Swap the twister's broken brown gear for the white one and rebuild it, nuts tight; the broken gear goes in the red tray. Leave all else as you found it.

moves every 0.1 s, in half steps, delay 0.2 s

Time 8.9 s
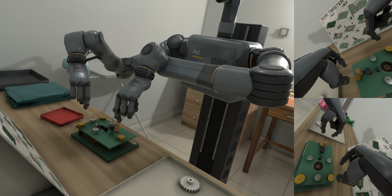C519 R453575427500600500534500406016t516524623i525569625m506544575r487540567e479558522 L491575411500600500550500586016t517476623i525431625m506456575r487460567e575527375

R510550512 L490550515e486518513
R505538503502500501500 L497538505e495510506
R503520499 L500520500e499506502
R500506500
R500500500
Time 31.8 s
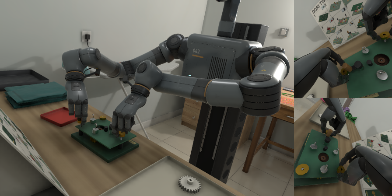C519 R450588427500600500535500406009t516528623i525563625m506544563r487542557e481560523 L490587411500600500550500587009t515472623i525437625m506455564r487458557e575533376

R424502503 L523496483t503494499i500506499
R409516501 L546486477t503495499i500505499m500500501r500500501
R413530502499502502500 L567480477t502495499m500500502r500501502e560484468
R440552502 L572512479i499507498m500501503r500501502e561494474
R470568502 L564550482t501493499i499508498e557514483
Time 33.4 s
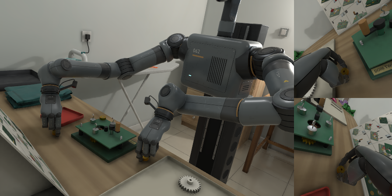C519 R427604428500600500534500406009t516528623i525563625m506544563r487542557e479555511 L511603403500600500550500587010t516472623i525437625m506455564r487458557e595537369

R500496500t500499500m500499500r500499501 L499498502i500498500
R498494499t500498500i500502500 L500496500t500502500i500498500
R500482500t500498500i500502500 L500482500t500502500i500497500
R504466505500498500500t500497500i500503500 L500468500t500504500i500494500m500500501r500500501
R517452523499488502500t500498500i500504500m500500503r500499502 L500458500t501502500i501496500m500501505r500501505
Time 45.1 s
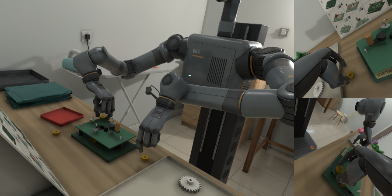C519 R466591446497599490586498450015t517524624i525569625m506544575r487540566e483561536 L512593403500600500550500587017t517477624i526430625m506456574r487460567e595533368

R452500513
R477500556
R521500577
R552502551
R557498499i499490498 L500498504
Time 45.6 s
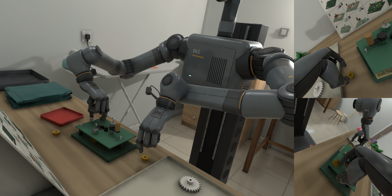C519 R463590446497599490586497450020t517524624i526577626m506544575r487540566e483560539 L511593403500600500550500587017t517477624i526430625m506456574r487460567e596533368

R524500447i500498499
R480502422 L498502495
R458500455
R459502505t497508499 L502500496
R484498548t499502500
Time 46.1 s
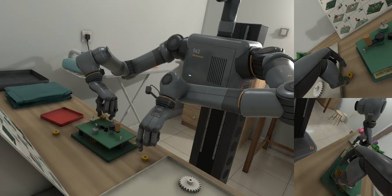C519 R468590442497599490586498449022t519518624i525568624m506544575r487540566e482561534 L511593404500600500550500587017t517477624i526430625m506456574r487460567e595533368

R515498562 L502498505
R532500537t501499500i500497500
R535500498i500495500
R513500459i500499500
R485500442
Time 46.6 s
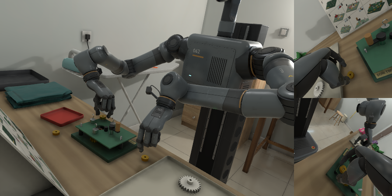C519 R468590449497599490586498450016t517524624i526569625m506544575r487540566e484561540 L512593404500600500550500587017t517477624i526430625m506456574r487460567e595533368

R469500465t498502500
R464500504t499504499
R486498540
R516500556
R535502537
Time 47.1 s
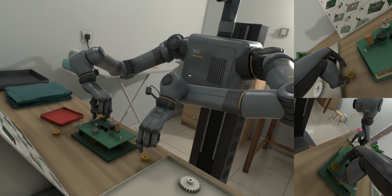C519 R463590442497599490586498450016t517524624i525568625m506544575r487540566e481560533 L512593403500600500550500587017t517477624i526430625m506456574r487460567e595533368

R537500499i500494499
R513500462t500499501i500498500
R484500444i500499500
R467500464i500501500
R464500504t499503499
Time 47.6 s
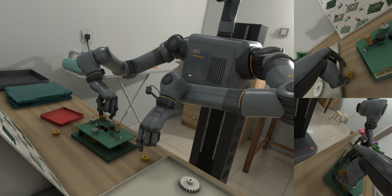C519 R469590446496599490586498449017t518522624i525568625m506544575r487540566e483561537 L512593404500600500550500587017t517477624i526430625m506456574r487460567e595533368

R487498541
R517500557
R534500534
R536500496i500495499
R512502461i500499500
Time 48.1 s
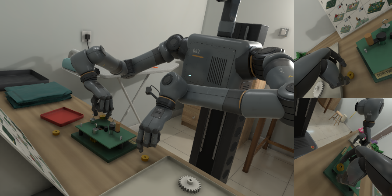C519 R465590448497599490586498450017t516524623i526572625m506544575r487540566e483560538 L512593403500600500550500587017t517477624i526430625m506456574r487460567e596533368

R484500444
R468500467t500502500
R464500504
R487498541
R517498557
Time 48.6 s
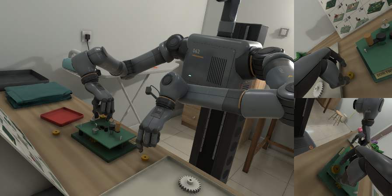C519 R465591441497600491586498450016t516524623i526569625m506544575r487540566e481560532 L512593403500600500550500587017t517477624i526430625m506456574r487460567e595533368

R534500534
R536500496i499495499
R513502459i500499500
R484500444
R468500467
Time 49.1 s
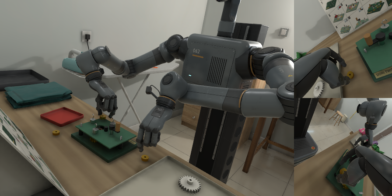C519 R469590449497599490586498450016t516524623i526569625m506544575r487540566e484561540 L512593404500600500550500587017t517477624i526430625m506456574r487460567e595533368

R464500504t500503500
R487498541
R516498559
R533500536e511500544
R537502499i499495499
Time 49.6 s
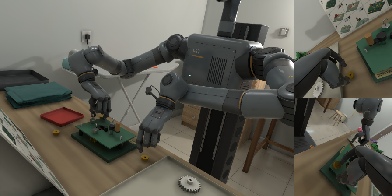C519 R464590447497599490586497450018t517524624i526573626m506544575r487540566e483560538 L512593403500600500550500587017t517477624i526430625m506456574r487460567e596533368

R511504479i500499500
R484504475
R482502486
hold
hold
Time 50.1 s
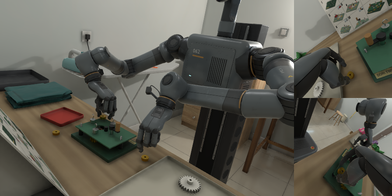C519 R467591446497599490586498450016t517524624i525569625m506544575r487540566e482560537 L512593403500600500550500587017t517477624i526430625m506456574r487460567e595533368

hold
Rt500503500i499496500 L500500500
Rt500505500i499494500
Rt500505500i499494500
Rt500505500i499494500
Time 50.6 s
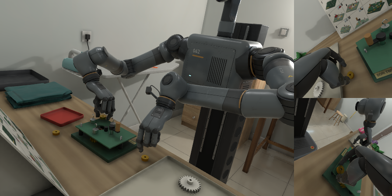C519 R467591446497599490586498450013t517526624i525567625m506544575r487540566e482560537 L512593403500600500550500587017t517477624i526430625m506456574r487460567e595533368

Rt501503499i500496499
Rt501507498i499493497m500500498r500500498
Rt502511497i499489496m500500497r500500497
hold
Rt502511497m500500497r500500497
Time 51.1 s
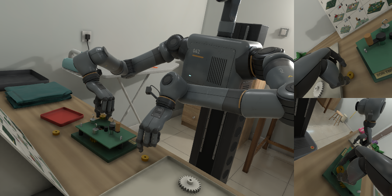C519 R467591446497599490586498450009t516528624i525563625m506544574r487540566e482560537 L512593403500600500550500587017t517477624i526430625m506456574r487460567e595533368

R500496500m500500497r500500497
Rm500500497
R500496500m500500497r500500497
hold
Ri499489497m500500497r500501497
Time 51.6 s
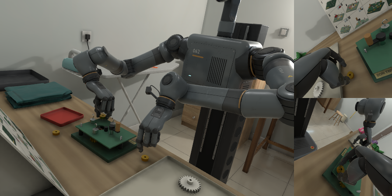C519 R467590446497599490586498450008t516529623i525563625m506544569r487540561e482560537 L512593403500600500550500587017t517477624i526430625m506456574r487460567e595533368

hold
R500498500t503510498m500500497
R500490500m500500497r500501499
R500480500
R500476500
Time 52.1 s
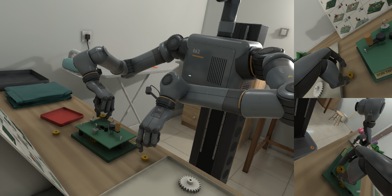C519 R467590446497599490586498450008t516529623i525563625m506544565r487541558e482560537 L512593403500600500550500587017t517477624i526430625m506456574r487460567e595533368

R497480505
R481492535
R463506566
R456528579
R456546579
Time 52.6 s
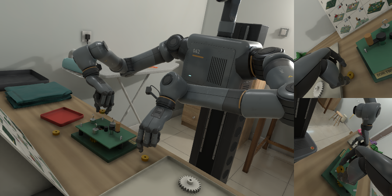C519 R465586449497599490586498450008t516529623i525563625m506544563r487542557e481558539 L512593403500600500550500587017t517477624i526430625m506456574r487460567e595533368

R462554568500498500500
R469558554
R482552529
R494542511
R499524502
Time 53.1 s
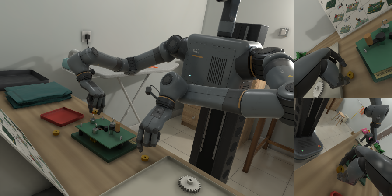C519 R454598468497599490587497450008t516529623i525563625m506544563r487542557e486558551 L511593403500600500550500587017t517477624i526430625m506456574r487460567e595533368

hold
R500502500
hold
Rt502508498i499492497r500501499 L500498500
Rt501503499i500497499r500501500 L500488500
R500500500t500499500i500501500r500499500 L498476504500502500500
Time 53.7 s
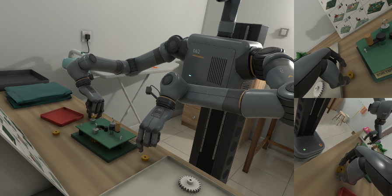C519 R453603470497599490587498451008t516528623i525563625m506544563r487542557e487560551 L512593403500600500550500587017t517477624i526430625m506456574r487460567e595533368

R500498500t500499500i500501500r500499501 L497458528498508499500
R500494500t500498500i500502500 L492442553496516498500e469476504
R500482500t500498500i500502500 L481436569497522496500e452472509
R500468500t501495500i501506500m500500502r500500501 L468440573497526496500e438478519
R500460500t501497500i501505500m500500506r500499505 L447460565497530496500e435484524
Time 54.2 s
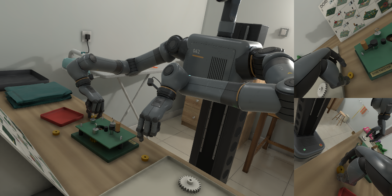C519 R453602470497599490587498450012t516526624i525565625m506544563r487542557e486559551 L510582411501600499557501582017t517477624i526430625m506456574r487460567e589528369

R500458500i500503500r500499505 L430482556496534498500e435486529
R500472500m500500506r500499506 L421494546495534497500
Rm500500506r500500505 L418502536495534497500
L415512511496532498500
Rm500500503r500500502 L415522489497528501500
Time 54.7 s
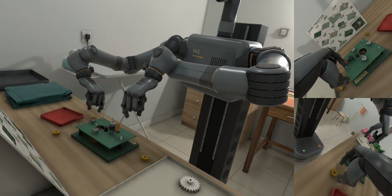C519 R453594470497599490587498450018t516523624i526570625m506544569r487540563e485557551 L496575426503600494577501564017t517477624i526430625m506456574r487460567e574525375

L429522476497522501500e485502512
Rm500500501 L450518476497516501500e492500507
L474510484499510502500e500498500
hold
hold
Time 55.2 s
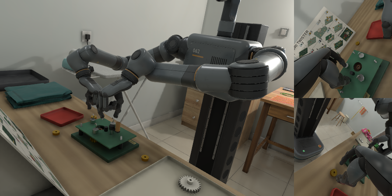C519 R453594470497599490587498450018t516523624i526570625m506544575r487540566e485556551 L475580424503599489590502543017t517477624i526430625m506456574r487460567e567525381

hold
L500516500t500497500i500504500
L499530502i500504499
L500532500t500493499i499508498m500500499r500500498
L501532498t500499500i500501500m500500501r500501500
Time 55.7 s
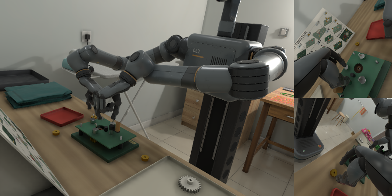C519 R453594470497599490587498450018t516523624i526570625m506544575r487540566e485557551 L475582424502599490591502542015t517476624i525432625m506456574r487460567e567527381

L502530501t500497499i500503499m500501500r500500499
L502526501t500500501i500499501m500500501r500500501
L500516500t500498500i500502500
Lt500494499i499505499m500500498r500500498
Lt500501500i500499500m500500501r500500501
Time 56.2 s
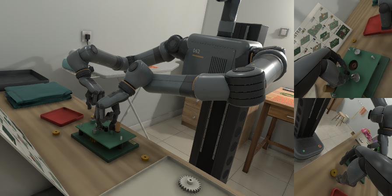C519 R453594470497599490587498450018t516523624i526570625m506544575r487540566e485556551 L475589424502599490591502542009t517472623i525437624m506456575r487460566e567530381

Lt500502500m500500501r500500501
Lt500502500i500499501m500500501
Li500503500
L500502500i500504500
Lt500501500i500505500
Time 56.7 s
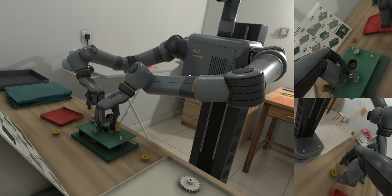C519 R453594470497599490587498450018t516523624i526570625m506544575r487540566e485556551 L475590424502599490591502542009t517471623i525436625m506456575r487460567e567531382

L502500501
Li500505500
Li500501499
Lt500494499i499506498m500500499r500500499
Lt501488497i499511495m500500497r500500497
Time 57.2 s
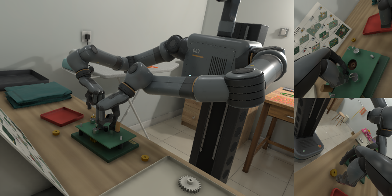C519 R453594470497599490587498450018t516523624i526570625m506544575r487540566e485557551 L475590424502599490591502542006t517472623i524442625m506456575r487460567e567531382

Lt502482495i499517493
Lt502487496i499514494m500500497r500500497
Lt501493498i499508497m500500497r500500497
Lm500500497r500500497
L501494498m500500497r500500497
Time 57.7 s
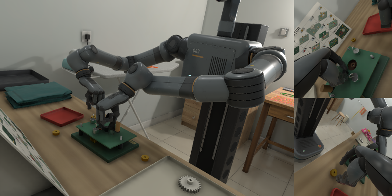C519 R453594470497599490587498450018t516523624i526570625m506544575r487540566e485557551 L475590424502599490591502542001t517468622i524445624m506456572r487460563e567531382

L501490498m500500497r500500497
L501484498t501492498i499510496m500500497
L502482501t502490497i499512495m500500497r500499497
L502486501t502488496i499513494m500500497
Lt502486496i499515494
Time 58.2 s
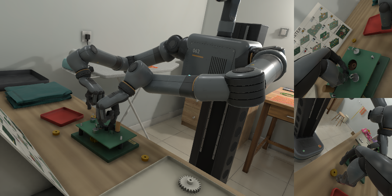C519 R453594470497599490587498450018t516523624i526570625m506544575r487540566e485557551 L474589424502599490591502542001t516468623i524444624m506456567r487460559e567530381

Lm500499498r500499499
Lt501490497i499509496m500499499r500498499
Lt500503502i500495503m500500511r500501510
L500500500t500502502i500497503
Lt500501502
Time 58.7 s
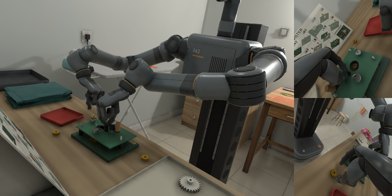C519 R453594470497599490587498450018t516523624i526570625m506544575r487540566e485556551 L475587424502599490591502542000t516461621i524452622m506455564r486458557e567529381

Lt500498501i500501501
L500500500t500503500i501491500
Lt500509500i501483499
Li502481498
Li501491500
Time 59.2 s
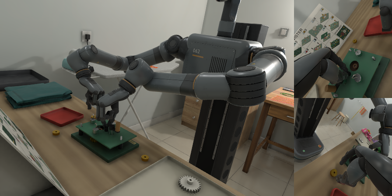C519 R453594470497599490587498450018t516523624i526570625m506544575r487540566e485557551 L475587424502599490591502542000t516464623i524446625m506456575r487460567e567529381

Li500499501
Li500503501
hold
hold
hold
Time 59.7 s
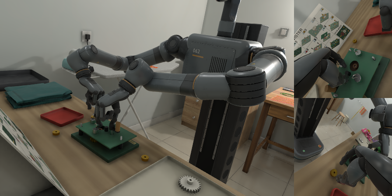C519 R453594470497599490587498450018t516523624i526570625m506544575r487540566e485557551 L475587424502599490591502542010t516472623i525435625m506456575r487460567e567529381

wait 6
L500504500
L500508500
L502510501
L502510501
L500508500
L500506500
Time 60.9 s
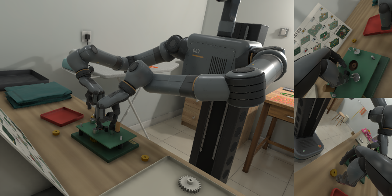C519 R453594470497599490587498450018t516523624i526570625m506544575r487540566e485557551 L475589424502599490591502542010t516472623i525435625m506456575r487460567e567530381

hold
hold
L501500498
L503502499t501496500i500503500
hold
Lt500496500i499504500
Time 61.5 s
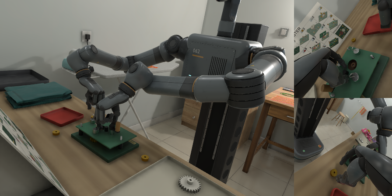C519 R453594470497599490587498450018t516523624i526570625m506544575r487540566e485557551 L475590424502599490591502542010t516472623i525435625m506456575r487460567e567531381

Lt500497500i500504500
Lt500497500i500504500
Lt500496500i500504500
Lt500501500i500499500
Lt501493498i500506498m500500499r500500499
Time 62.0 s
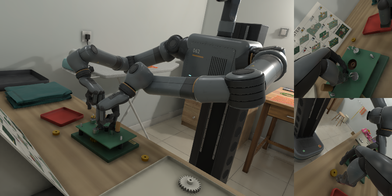C519 R453594470497599490587498450018t516523624i526570625m506544575r487540566e485557551 L475590424502599490591502542003t517467623i525440625m506456575r487460567e567531381

Lt502486495i499513494m500500497r500500497
Lt502481493i499518492
Lm500500497r500500497
Lm500500497r500500497
Lm500500497r500500497
Lm500500497r500500497
Lm500500497r500500497
L501498498
